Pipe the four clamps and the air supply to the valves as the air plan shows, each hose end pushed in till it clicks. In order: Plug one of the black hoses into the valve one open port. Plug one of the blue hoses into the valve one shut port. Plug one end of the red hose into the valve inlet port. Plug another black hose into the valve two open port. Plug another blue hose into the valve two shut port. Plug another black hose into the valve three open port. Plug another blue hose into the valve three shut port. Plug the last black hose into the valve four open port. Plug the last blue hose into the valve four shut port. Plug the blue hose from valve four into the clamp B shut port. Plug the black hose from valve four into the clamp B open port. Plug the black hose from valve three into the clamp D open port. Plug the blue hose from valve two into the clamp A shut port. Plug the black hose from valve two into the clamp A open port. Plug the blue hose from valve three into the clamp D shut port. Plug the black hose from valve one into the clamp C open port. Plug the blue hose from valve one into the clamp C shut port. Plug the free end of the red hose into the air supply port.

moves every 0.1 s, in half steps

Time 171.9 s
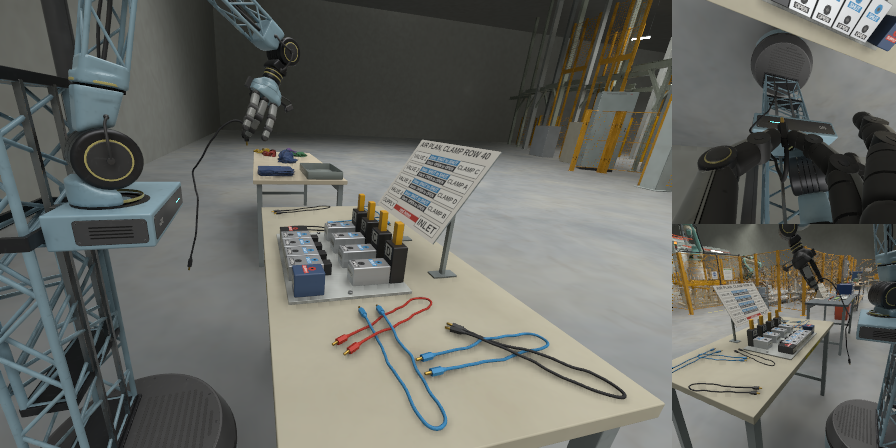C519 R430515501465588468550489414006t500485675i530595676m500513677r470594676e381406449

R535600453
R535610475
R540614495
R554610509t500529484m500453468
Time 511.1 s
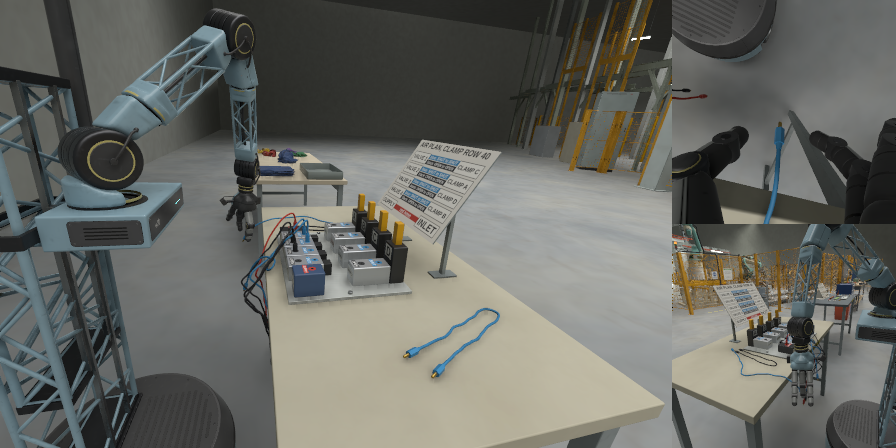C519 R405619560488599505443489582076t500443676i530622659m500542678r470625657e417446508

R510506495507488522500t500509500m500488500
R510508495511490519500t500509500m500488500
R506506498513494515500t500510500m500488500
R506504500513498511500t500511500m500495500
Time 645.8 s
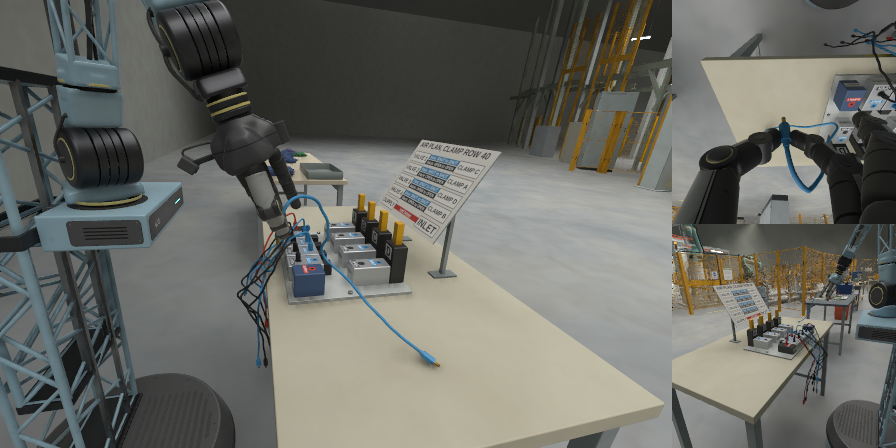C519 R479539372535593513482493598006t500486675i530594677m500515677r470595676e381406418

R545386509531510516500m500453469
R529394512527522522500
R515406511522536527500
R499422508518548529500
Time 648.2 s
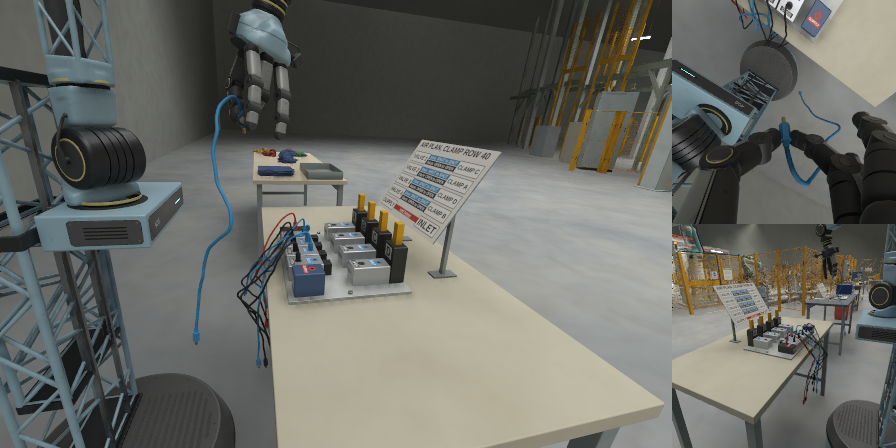C519 R452500409470595491565514425006t500486675i530594677m500515677r470595676e363404433

R472542602457518511500
R477554610458502505500
R481564607462492500500
R490578591476492500500
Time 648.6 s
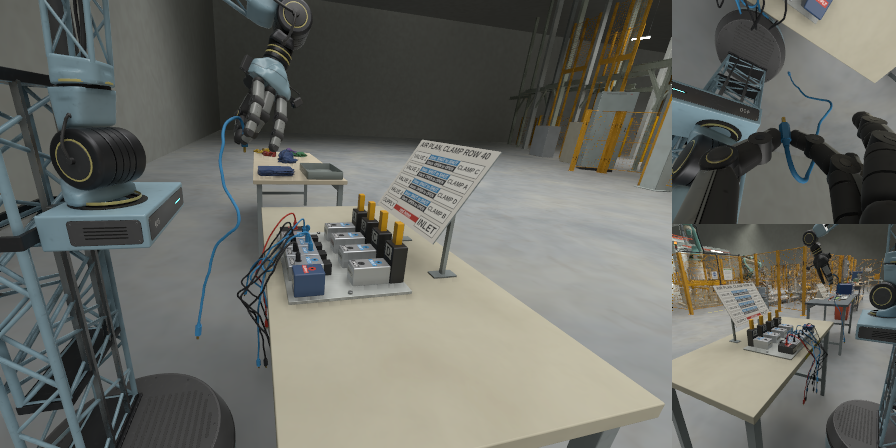C519 R447511428466588466563494423006t500486675i530594677m500515677r470595676e366404435

R498588570
R509602548
R520610529
R539608520
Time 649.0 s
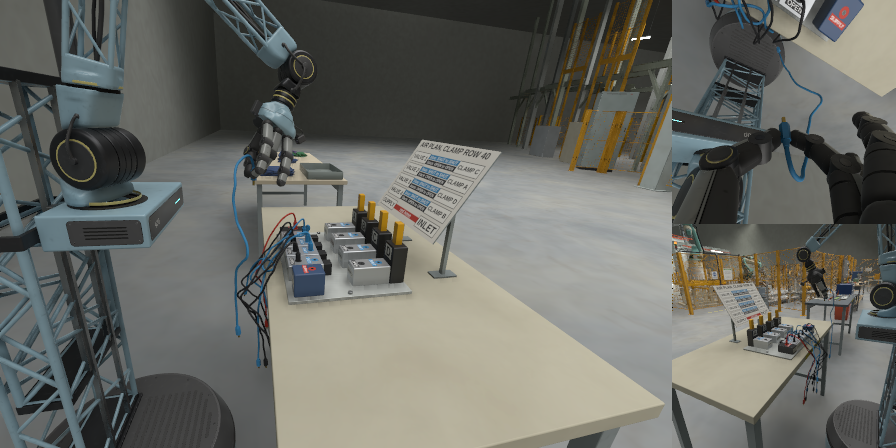C519 R450535441467586461565491424006t500486675i530594677m500515677r470595676e384405434

R553600513
R569586514
R581574517e616540493
R593564520e614548493
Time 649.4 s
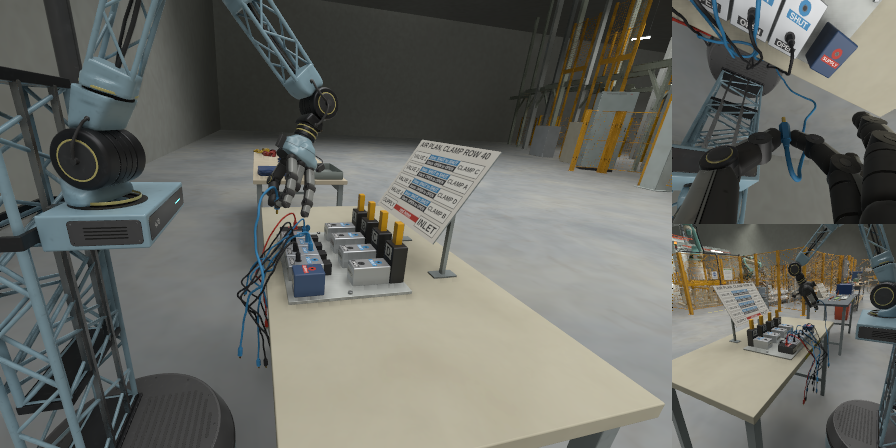C519 R465553444466586462565492424006t500486675i530594677m500515677r470595676e410413433

R606558523e610554499
R602556524e601556506
R585556521e587554508
R563556516e569546508
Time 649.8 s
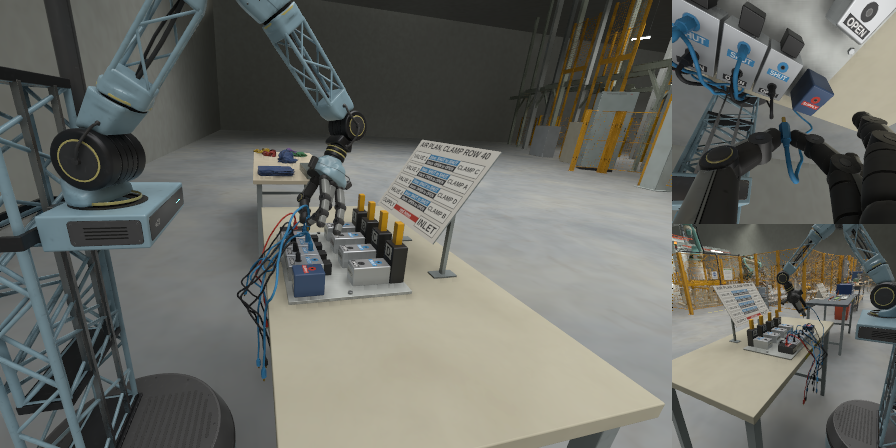C519 R485566450466586462565492424006t500486675i530594677m500515677r470595676e433425434

R545556509e555540507
R524554506e543532507
R508552507e531526508
R501542508m500453468e522518507
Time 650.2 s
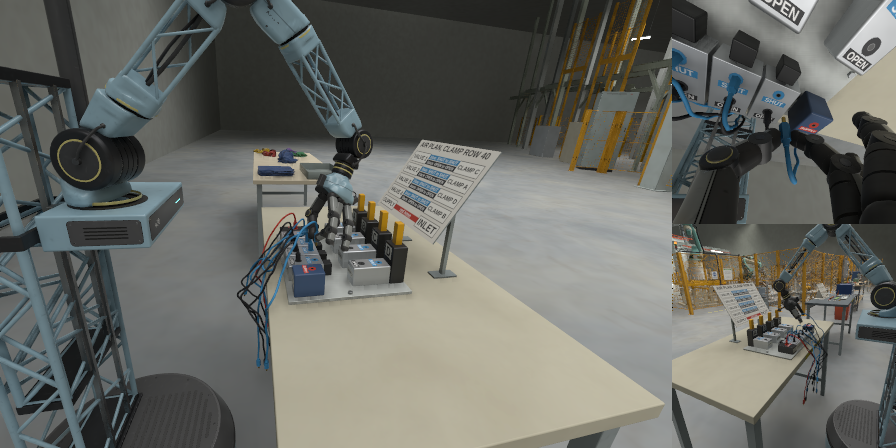C519 R489577452466586462565492424006t500486675i530594677m500515677r470595676e444433435

R499532508e516514507
R499522508e510508505
R497514508
R498506506
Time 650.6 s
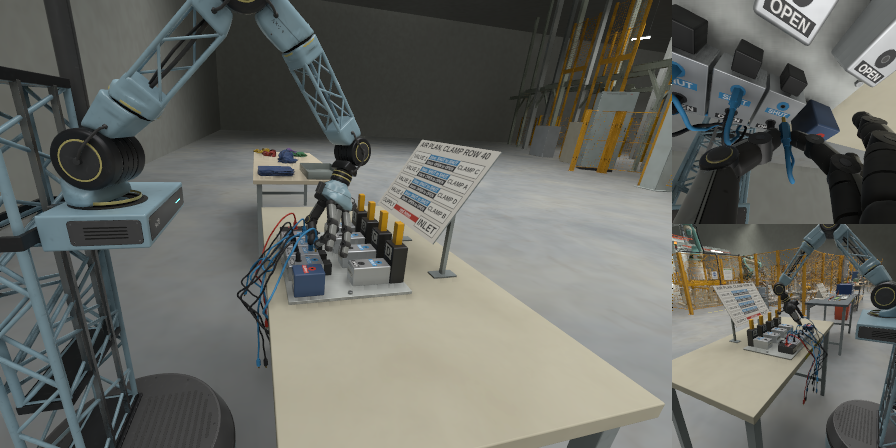C519 R489582454467587462565492424006t500486675i530594677m500515677r470595676e447436437

hold
hold
hold
hold
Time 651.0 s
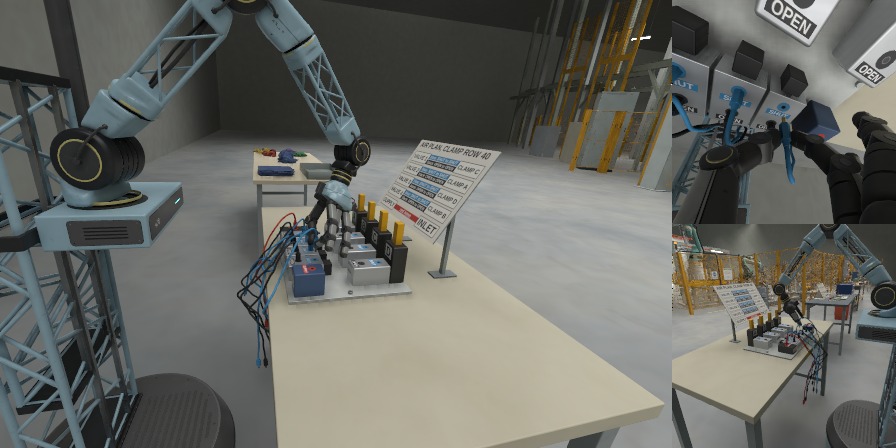C519 R489582454467587463565492424006t500486675i530594677m500515677r470595676e447436437

hold
hold
hold
hold
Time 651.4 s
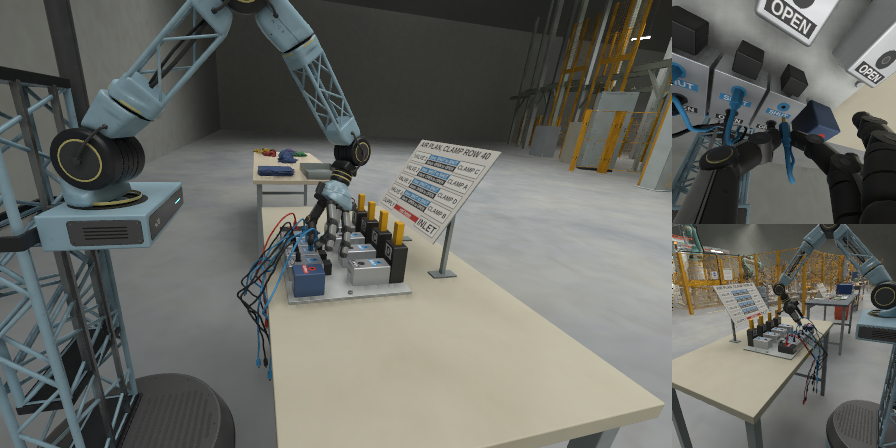C519 R489582454467587463565492424006t500486675i530594677m500515677r470595676e447436437

hold
hold
hold
hold
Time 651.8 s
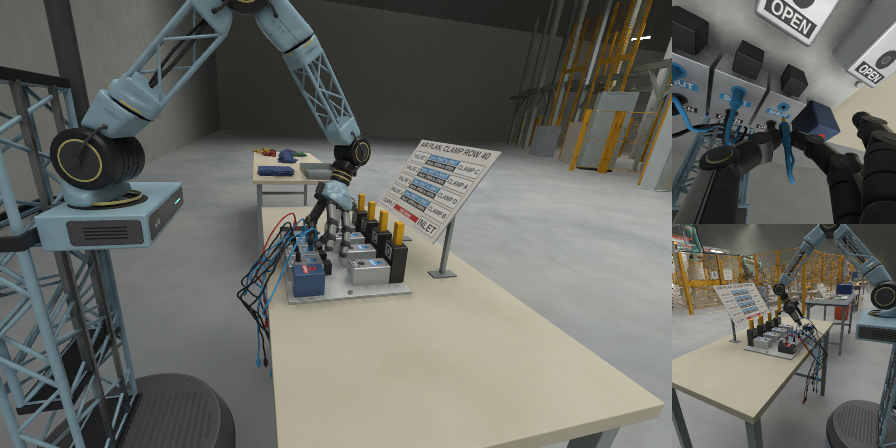C519 R489582454467587463565492424006t500486675i530594677m500515677r470595676e447436437

hold
hold
hold
hold
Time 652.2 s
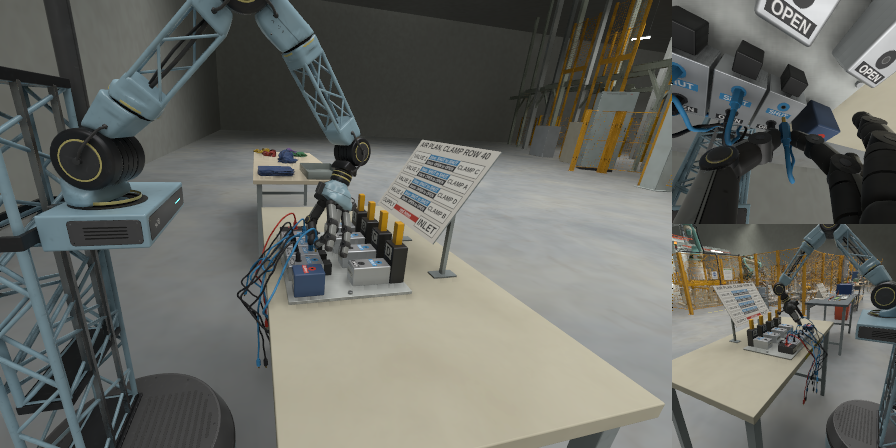C519 R489582454467587463565492424006t500486675i530594677m500515677r470595676e447436437

hold
hold
hold
hold
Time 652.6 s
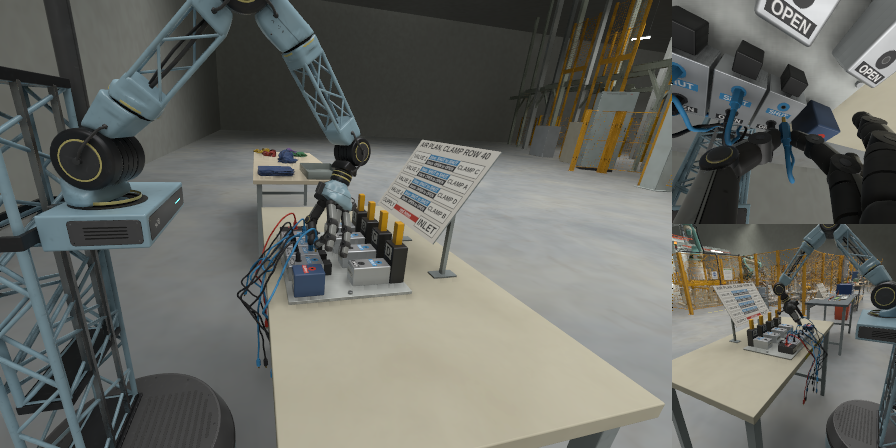C519 R489582454467587463565492424006t500486675i530594677m500515677r470595676e447436437

hold
hold
hold
hold
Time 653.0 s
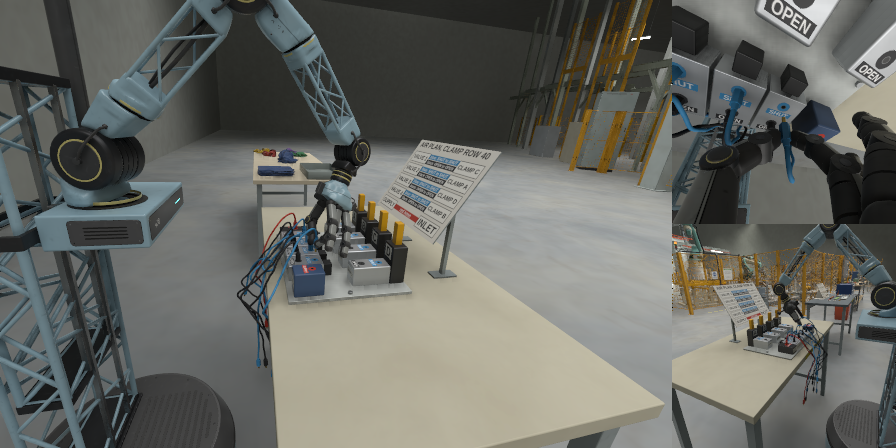C519 R489582454467587463565492424006t500486675i530594677m500515677r470595676e447436437

hold
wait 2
Rt500527486m500452467
R500504500498500500500
R504512504
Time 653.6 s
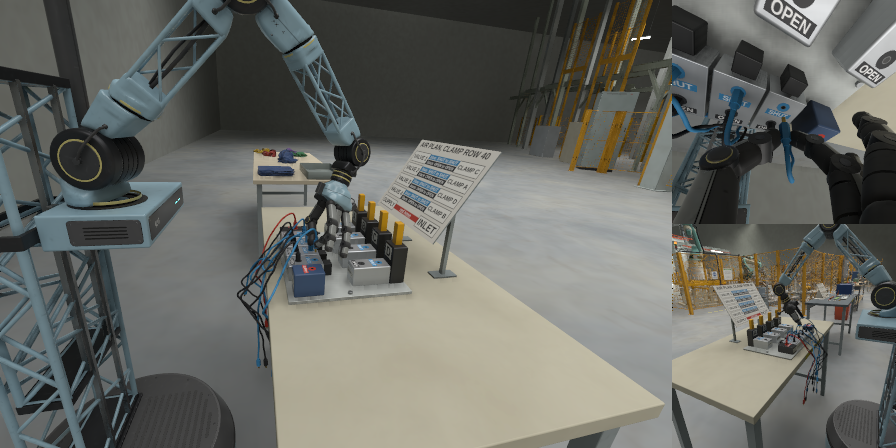C519 R489582454467586462565491424006t500486675i530594677m500515677r470595676e447436437

R506518506496500502500
R506520506494500504500
R504516504
R500510500
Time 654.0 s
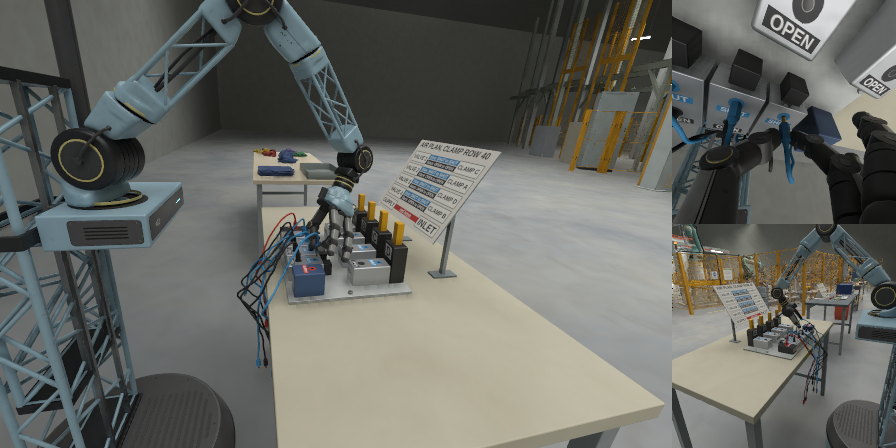C519 R490586455465585460565491424006t500486675i530594677m500514677r470595676e451440440

R494506494
R494506492
R496506494
R496504496
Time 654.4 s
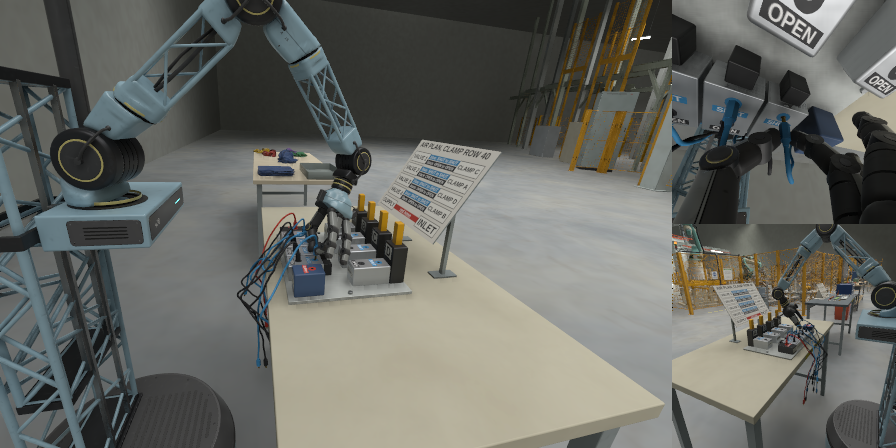C519 R489587453465585460565490424006t500486675i530594677m500514677r470595676e451440439

R498504498
R500506500t500530483m500455471
R500508502
R502508502
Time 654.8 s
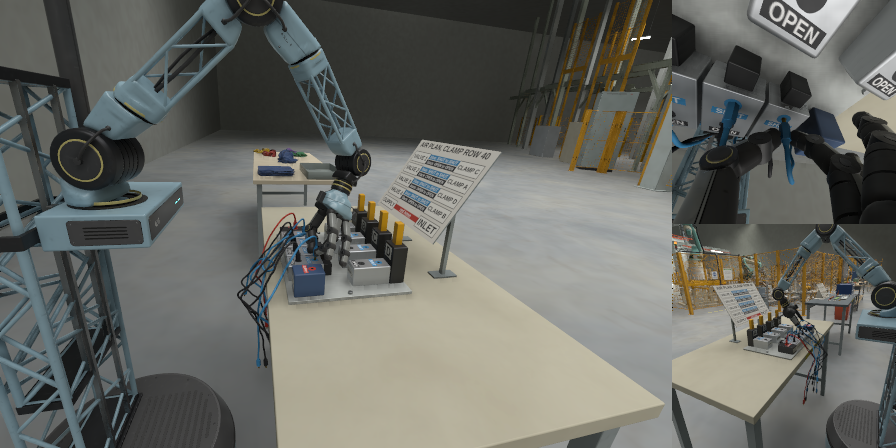C519 R489588453465585460565491424006t500486675i530594677m500515677r470595676e452441439

R502508502
R502508502
hold
hold
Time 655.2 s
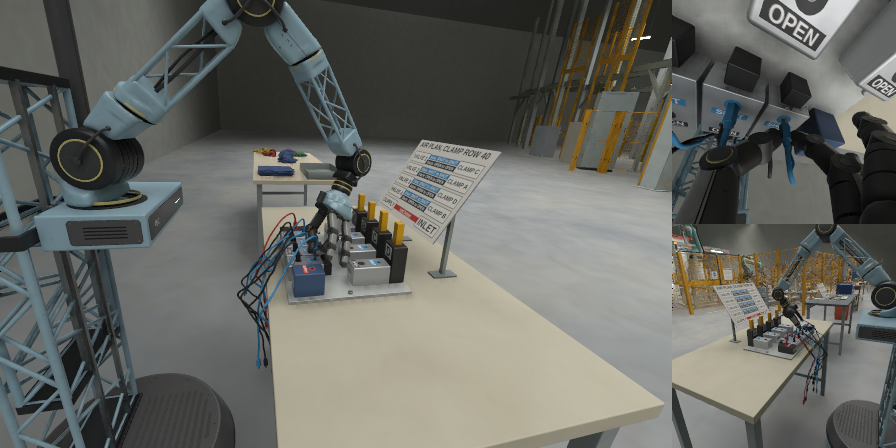C519 R489588454465585460565491424006t500486674i530594677m500515677r470595676e452441440

hold
hold
hold
hold
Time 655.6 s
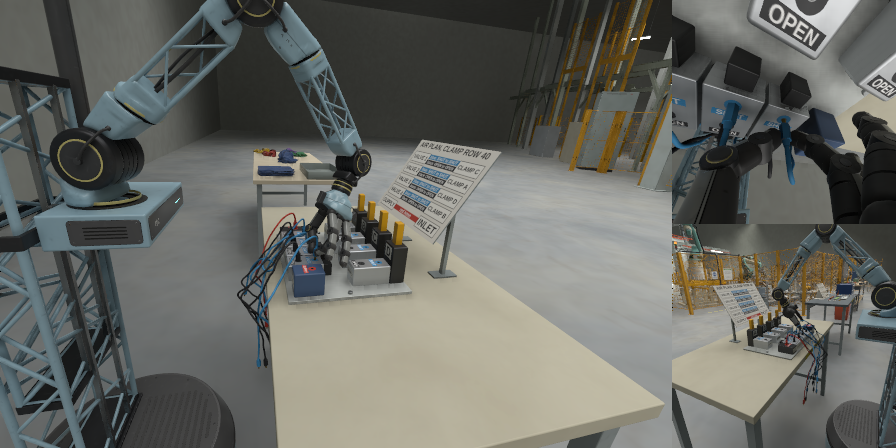C519 R489588454465585460565491424006t500486674i530594677m500515677r470595676e452441440

hold
hold
hold
R500514500
R498520498
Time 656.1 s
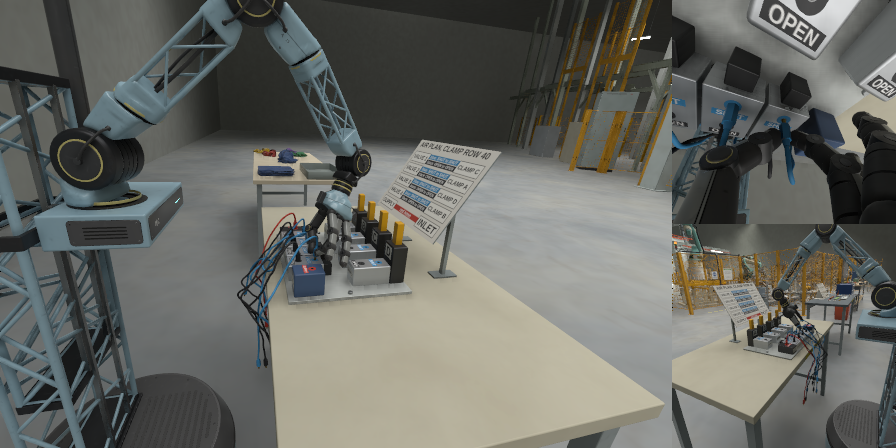C519 R489589454465585460565491424006t500486674i530594677m500515677r470595676e452441440

R498522498
R500520498
R500522498
R500522500
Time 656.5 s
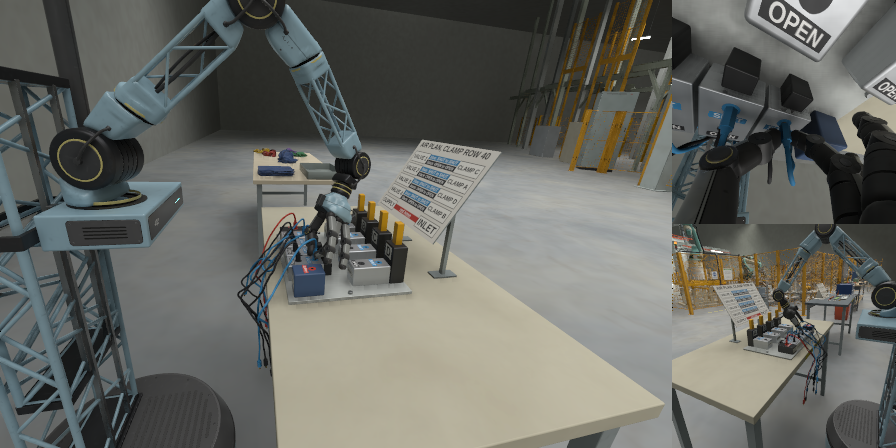C519 R488590453465585460565491424005t500487674i530594677m500515677r470595676e453442440

hold
hold
R502512500498500498500
hold
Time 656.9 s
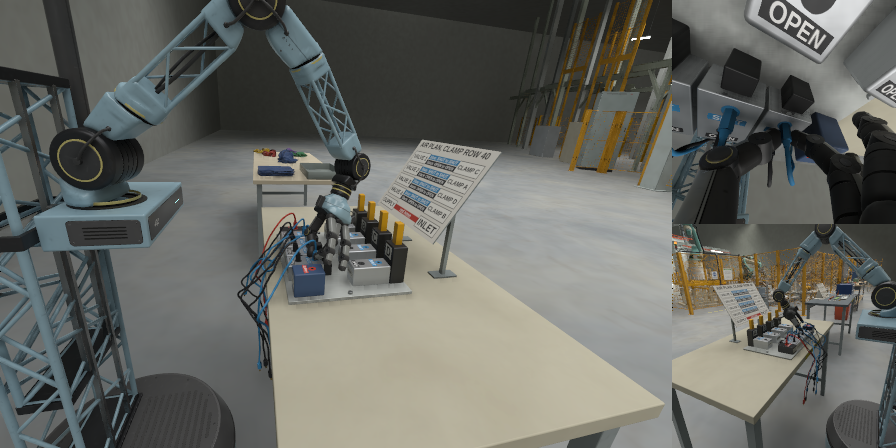C519 R488591453465585461565491424006t500486674i530594677m500515677r470595676e453442440

hold
R502506500
R502502500e502502498
R502498500
